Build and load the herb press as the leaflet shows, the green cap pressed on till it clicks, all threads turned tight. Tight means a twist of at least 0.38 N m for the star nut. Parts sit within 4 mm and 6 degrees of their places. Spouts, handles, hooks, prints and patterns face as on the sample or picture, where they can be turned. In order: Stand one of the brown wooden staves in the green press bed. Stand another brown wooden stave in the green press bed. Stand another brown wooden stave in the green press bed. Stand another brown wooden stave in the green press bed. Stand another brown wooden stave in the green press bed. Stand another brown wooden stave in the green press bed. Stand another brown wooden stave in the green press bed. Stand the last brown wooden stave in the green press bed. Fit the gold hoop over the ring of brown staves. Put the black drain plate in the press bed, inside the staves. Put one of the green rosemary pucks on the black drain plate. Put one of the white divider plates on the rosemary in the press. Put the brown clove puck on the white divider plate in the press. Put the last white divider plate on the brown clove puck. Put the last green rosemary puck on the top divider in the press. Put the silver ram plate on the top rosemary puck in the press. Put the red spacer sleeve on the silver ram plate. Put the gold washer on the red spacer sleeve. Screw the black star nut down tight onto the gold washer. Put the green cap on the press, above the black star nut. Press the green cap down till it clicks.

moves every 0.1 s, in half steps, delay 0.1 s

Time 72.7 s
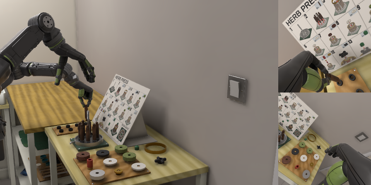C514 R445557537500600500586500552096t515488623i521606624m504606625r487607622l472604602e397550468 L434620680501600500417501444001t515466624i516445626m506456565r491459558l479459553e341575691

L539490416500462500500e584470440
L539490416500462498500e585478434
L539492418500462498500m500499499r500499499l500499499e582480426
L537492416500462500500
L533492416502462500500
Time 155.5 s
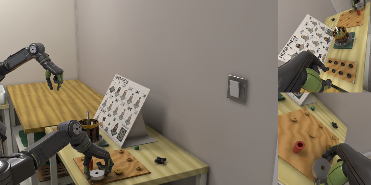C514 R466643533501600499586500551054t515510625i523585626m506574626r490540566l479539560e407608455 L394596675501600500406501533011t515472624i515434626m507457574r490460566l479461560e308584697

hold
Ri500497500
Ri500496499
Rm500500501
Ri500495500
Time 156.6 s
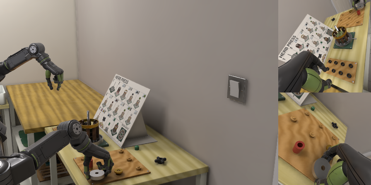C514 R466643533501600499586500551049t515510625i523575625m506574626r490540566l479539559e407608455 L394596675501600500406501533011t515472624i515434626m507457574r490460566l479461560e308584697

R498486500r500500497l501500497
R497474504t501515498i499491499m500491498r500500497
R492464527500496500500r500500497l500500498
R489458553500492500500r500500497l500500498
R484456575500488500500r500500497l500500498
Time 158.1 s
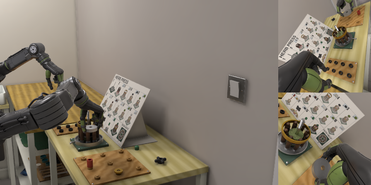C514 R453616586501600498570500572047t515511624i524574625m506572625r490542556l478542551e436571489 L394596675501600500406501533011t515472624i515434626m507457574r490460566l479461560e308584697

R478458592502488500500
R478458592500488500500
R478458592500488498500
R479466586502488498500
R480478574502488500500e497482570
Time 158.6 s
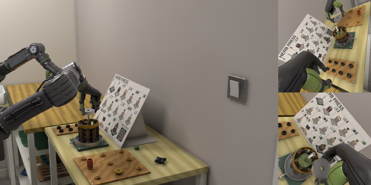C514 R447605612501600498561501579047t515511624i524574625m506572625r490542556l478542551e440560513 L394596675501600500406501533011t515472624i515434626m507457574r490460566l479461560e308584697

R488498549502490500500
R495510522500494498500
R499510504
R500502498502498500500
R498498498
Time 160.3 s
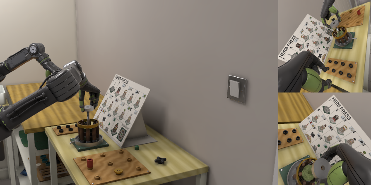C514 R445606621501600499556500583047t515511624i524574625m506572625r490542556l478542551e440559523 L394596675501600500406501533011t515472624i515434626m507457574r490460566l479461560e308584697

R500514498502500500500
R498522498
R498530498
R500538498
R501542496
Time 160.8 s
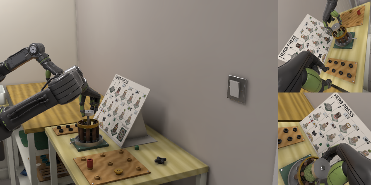C514 R445613621500600500556500583047t515511624i524574625m506572625r490542556l478542551e441561524 L394596675501600500406501533011t515472624i515434626m507457574r490460566l479461560e308584697

R499536496
R498526498
R498514498
hold
hold
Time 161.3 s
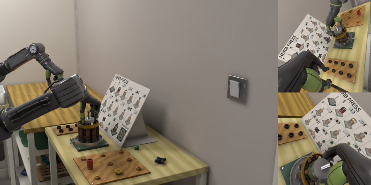C514 R445620621500600500556500583047t515511624i524574625m506572625r490542556l478542551e443565524 L394596675501600500406501533011t515472624i515434626m507457574r490460566l479461560e308584697

hold
R500496498500502500500t500508499i499496499m500497499
Rt499500500i500499500m500499500
Rt500498500i500502500m500502500
R499496496502498500500t500496500i500504500m500504500
R499486496t500492500i500513500m500514500r500499502l500499501
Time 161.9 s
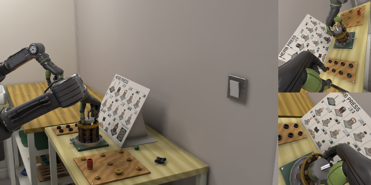C514 R445620622500600500556500583051t515509624i524575626m506574625r490542556l478542551e443565524 L394596675501600500406501533011t515472624i515434626m507457574r490460566l479461560e308584697

R499476494500500500500t500494500r500497503l501498505
R503464480500504500500t500501500i500507500r500499506l500499503
R505464460500506500500m500502500l501499505e489482464
R509486431498506500500r500499503l500499504
R512510409498506500500r500500502
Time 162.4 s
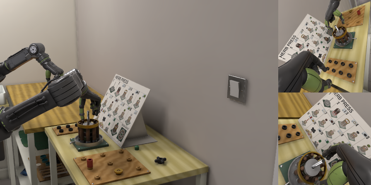C514 R446614616500600500558499581065t515506624i524587626m506587626r490540562l478540556e442562520 L394596675501600500406501533011t515472624i515434626m507457574r490460566l479461560e308584697

R513524399500506500500r500500502l500499502
R513528397500506500500r500501503
R513530399498506500500r500500502l501500501
R513528401498508500500r500500502e474540408
R513528401498508500500e468544409
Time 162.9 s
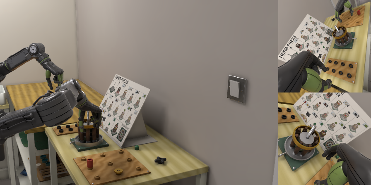C514 R451621589501600500563500578064t515507624i524587626m506586626r490540565l479539559e439571495 L394596675501600500406501533011t515472624i515434626m507457574r490460566l479461560e308584697

R513526401500506500500e461556410
R513528401498506500500e457562416
R513530401498506500500e448566419
R512526409498506500500
R510524421498506500500
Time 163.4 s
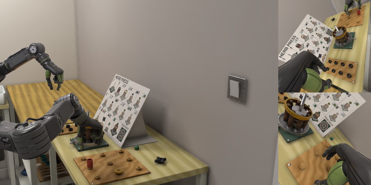C514 R455629563501600499568500574064t515507624i524587626m506586626r490540566l479539559e428586471 L394596675501600500406501533011t515472624i515434626m507457574r490460566l479461560e308584697

R507520446498504500500
R504516470
R502508488500502500500
hold
hold
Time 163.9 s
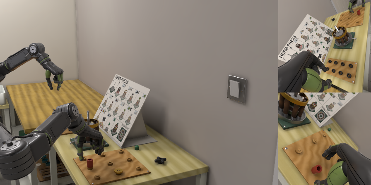C514 R456633552501600499570500572064t515507624i524587626m506586626r490540566l479539559e419596462 L394596675501600500406501533011t515472624i515434626m507457574r490460566l479461560e308584697

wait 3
R500500502
hold
hold
R500498500
hold
Rt500512500i500489500m500488500
R500502500
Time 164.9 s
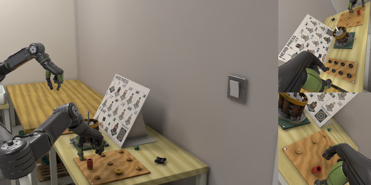C514 R457633552501600499570500571064t515507624i524587626m506586626r490540566l479539559e419596462 L394596675501600500406501533011t515472624i515434626m507457574r490460566l479461560e308584697

R500510500t500506500i500494500m500497500
R500518498t500504499i500499499m500498499r500500499
R500520498t500502500i500497500m500497500r499500500
R500520500i500497500m500496500r500500499
R498518500500498502500t500507499i499494499m500495499r500501498l500500498
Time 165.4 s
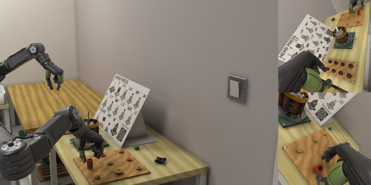C514 R457636552501600499570500571043t515518624i524577625m506576625r490540566l479539559e419597461 L394596675501600500406501533011t515472624i515434626m507457574r490460566l479461560e308584697

R498512500t500502500i500499500m500498500r501500500l500500501
R500506500500500500500t500499500m500501500r500500501l500500501
hold
Rm500501500
hold
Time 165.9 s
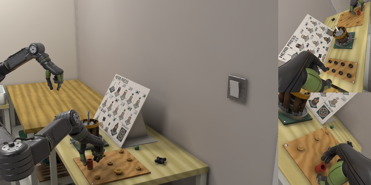C514 R457640552500600499570501572039t515520624i524574625m506574625r490540566l479539560e419597461 L394596675501600500406501533011t515472624i515434626m507457574r490460566l479461560e308584697

hold
Rt500505500i500495500m500495500
hold
Ri500495500m500495500
Rt500503500i500495500m500495500
Rt500503500i500495500m500495500
Rt500503500i500495500m500495500
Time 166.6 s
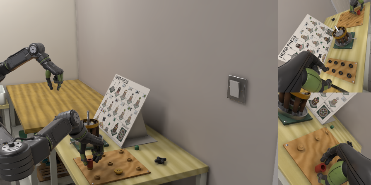C514 R457640552500600499570501572028t515524624i524568625m506568625r490540566l479539560e419597461 L394596675501600500406501533011t515472624i515434626m507457574r490460566l479461560e308584697

Rt500504500i500495500m500495500
Rt500504500i500495500m500495500
Rt500504500i500494500m500495500
Rt500499500i500499500m500495500
Rm500495500
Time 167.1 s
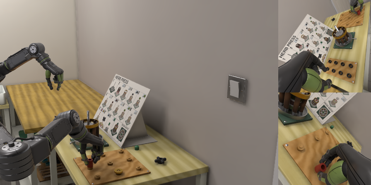C514 R457640552500600499570501572017t515528624i524561626m506560625r490540566l479539560e419597461 L394596675501600500406501533011t515472624i515434626m507457574r490460566l479461560e308584697

Rm500495500
Rm500495500
Rt500505499i499497499m500499499
Rt500510498i499495498m500498498r500500498l500500498
R498488500t500508498i499496499m500499498r500500497
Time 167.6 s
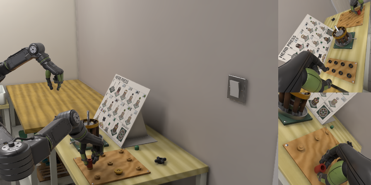C514 R457640552500600499570501572016t515526624i524561626m506555626r490540566l479539560e419597461 L394596675501600500406501533011t515472624i515434626m507457574r490460566l479461560e308584697

R497472504t501508498m500497498l501500497
R496458528500498500500t501509498i499495499m500496498r500500497
R491452553500496500500r500500497l501501497
R488448575500494500500r500500497
R486446589500494502500t501509498r500500497l500500498e553422570
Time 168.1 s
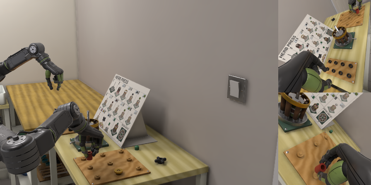C514 R456632558500600499569501573014t515528624i523560626m506555625r490540562l479539556e424592466 L394596674501600500406501533011t515472624i515434626m507457574r490460566l479461560e308584697

R486446595500494502500r500501497l500500498e550418581
R484446595500494500500e541426584
R484446593502494500500r500501498l500501498e533436585
R484446593502494502500e525440586
R484446593502492502500e519444589
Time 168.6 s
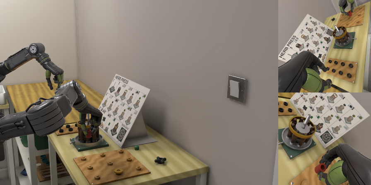C514 R452618583500600498564502577014t515528624i523560626m506555625r490541558l479540553e436572487 L394596675501600500406501533011t515472624i515434626m507457574r490460566l479461560e308584697

R484448593502492500500r499501499l500501499
R486446591502494500500
R486448591500494500500
R487456587500494500500r500501499
R486468577502494500500
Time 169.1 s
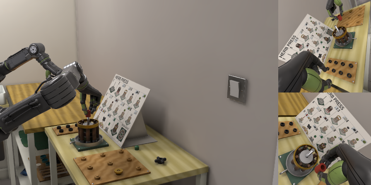C514 R447604608498600498559503581014t515528624i523560626m506555625r490542557l478542551e439560512 L394596675501600500406500533011t515472624i515434626m507457574r490460566l479461560e308584697

R491488551502496500500
R495506524e499496526
R499508506502498500500e499498508
R498502498
hold
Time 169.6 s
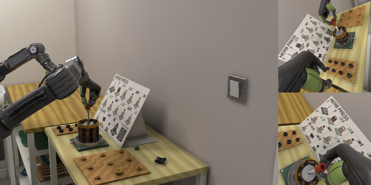C514 R445602621498600498556503583014t515528624i523560626m506555625r490543556l478542551e439557524 L394596675501600500406501533011t515472624i515434626m507457574r490460566l479461560e308584697

hold
hold
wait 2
R501498494
hold
R499498496
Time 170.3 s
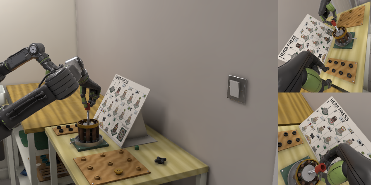C514 R445602621498600499556502583014t515528624i523560626m506555625r490543556l478542551e439557523 L394596675501600500406501533011t515472624i515434626m507457574r490460566l479461560e308584697

R498498498
hold
hold
R498500498502500500500
R498502498504500499500
R500502498506500499500
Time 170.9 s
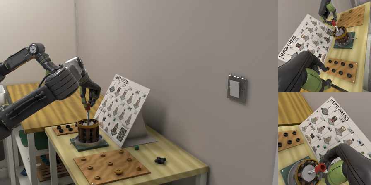C514 R445602621498600500556502583014t515528624i523560626m506555625r490543556l478542551e439557523 L394596675501600500406501533011t515472624i515434626m507457574r490460566l479461560e308584697

R501504496
R499508496504500501500
R498514498
R500520498
R498530498
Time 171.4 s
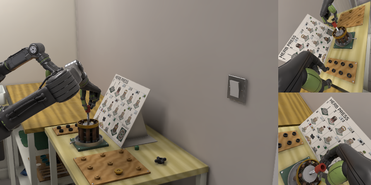C514 R445605621498600503556499583014t515528624i523560626m506555625r490543556l478542551e440559521 L394596675501600500406501533011t515472624i515434626m507457574r490460566l479461560e308584697

R498538498
R498542498
R500542498
R501538496
R499530496
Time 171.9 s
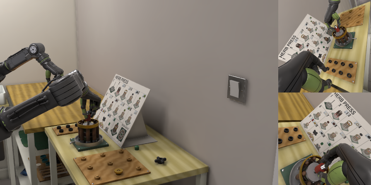C514 R445616621498600503556499583014t515528624i523560626m506555625r490543556l478542551e442563522 L394596675501600500406501533011t515472624i515434626m507457574r490460566l479461560e308584697

R499520496
hold
hold
hold
hold
Rt501507499i500496499m500497499
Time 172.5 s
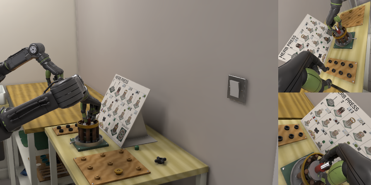C514 R445620621498600503556499583014t515528624i523560626m506555625r490543556l478542551e443565522 L394596675501600500406501533011t515472624i515434626m507457574r490460566l479461560e308584697

Rt500502500i500499500m500499500
Rt500499500i500501500m500501500
R498496498t500497500i499503500m500503500
R498484498t500495500i499505500m500505500e494488501
R501472494500502500500t500484499i500517499m500522499r500500503l501498502
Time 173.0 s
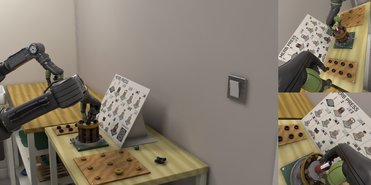C514 R445620621498600503556499583019t515526624i523562626m507558625r490543556l478542551e443565522 L394596675501600500406501533011t515472624i515434626m507457574r490460566l479461560e308584697

R511466477500506500500t500485500i500519500m500523500r500499504l501498503
R522470452498512500500t500491500i501514500r500498507l500498506
R534492426498514500500r500499504l500499505
R540516408498514500500r500500503
R545530401498514500500r500500502l501500502e493528416
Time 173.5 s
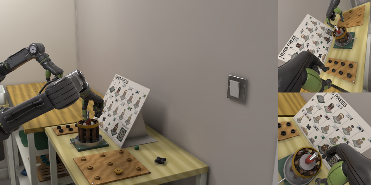C514 R451615610498600502563499578054t514512624i524581626m507581625r490541563l478539557e441563514 L394596675501600500406501533011t515472624i515434626m507457574r490460566l479461560e308584697

R547532401498514500500r500500502e489532418
R545530403498514500500r500500502l500500501e484536419
R545530403498514500500l500500501e480538421
R545532403498514498500r500499501
R545532403498514498500r500499501
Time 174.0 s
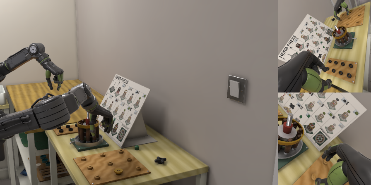C514 R464623584499600501573500569054t514512624i524581626m507581625r490541565l479539559e438572491 L394596675501600500406501533011t515472624i515434626m507457574r490460566l479461560e308584697

R545532403496514499500
R545530403496514499500
R545532403498514500500
R545532405498514498500
R542530411498514498500
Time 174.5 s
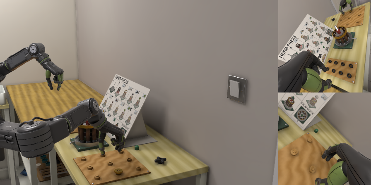C514 R477632558500600500581500559054t514512624i524581626m507581625r490540566l479539560e430586473 L394596675501600500406501533011t515472624i515434626m507457574r490460566l479461560e308584697

R536528422498512498500
R525524445498508500500
R514518468498506500500
R506508487
hold
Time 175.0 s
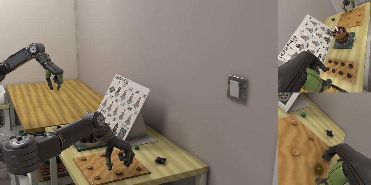C514 R485639542500600499586500552054t514512624i524581626m507581625r490540566l479539560e423594465 L394596675501600500406501533011t515472624i515434626m507457574r490460566l479461560e308584697

hold
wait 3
R497496504
hold
hold
hold
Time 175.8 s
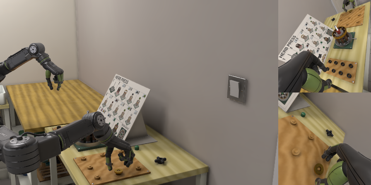C514 R485639542500600499586500552054t514512624i524581626m507581625r490540566l479539560e423594465 L394596675501600500406501533011t515472624i515434626m507457574r490460566l479461560e308584697

R500510498t501505500i500495500m500495500
R500520498
R500522498t500505500i500494500m500495500
R500518498t500504500i500493500m500495500
R498512500t500504500i500493499m500495500
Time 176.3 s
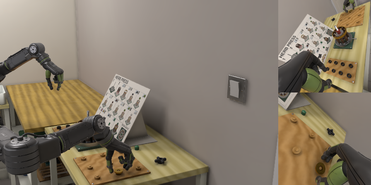C514 R485642542500600499586500552045t515517624i524576626m507577625r490540566l479539560e423595465 L394596675501600500406501533011t515472624i515434626m507457574r490460566l479461560e308584697

R498506500500502498500t500504500i500493499m500495500
Rt500504500i500494500m500495500
R498498500500500500500t500504500m500495500
R498498500t500504500i500495500m500495500
Rt500505500i500494500m500495500
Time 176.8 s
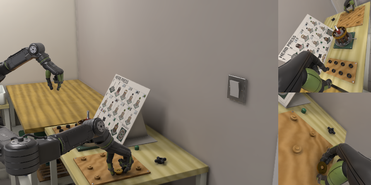C514 R485644542501600499586500551030t515522624i524567626m507569625r490540566l479539560e423595464 L394596675501600500406501533011t515472624i515434626m507457574r490460566l479461560e308584697

Rt500500499i500499500m500495500
Rm500495500
Rm500495500
Rt500503500i499496499m500499499
R498496500t500508499i499494498m500498498r500500499l500500499
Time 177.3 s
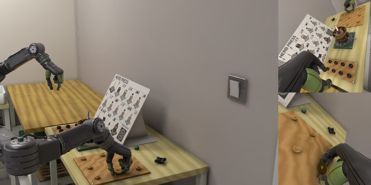C514 R485644542501600499586500551027t515522624i524565626m507562626r490540566l479539560e423595465 L394596675501600500406501533011t515472624i515434626m507457574r490460566l479461560e308584697

R498486500t501512498i499492498m499496497r500500497l501500497
R497474504t501510498i499494498m499496498
R489464523500496500500i499494499m500497499r500500497l501501497
R478456546500492500500r500500497l501501497
R467454566500488500500r500500497
